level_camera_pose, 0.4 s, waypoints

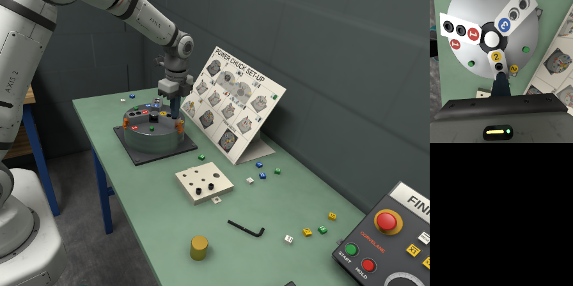R -74 473 817, 0 100 0, 60 0 80, 0. Base. Camera 1474, 7 58 81, 99 -12 0
R481618454500600500560500580000 B500500500

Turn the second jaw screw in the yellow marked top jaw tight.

R481618454500600500474500597000
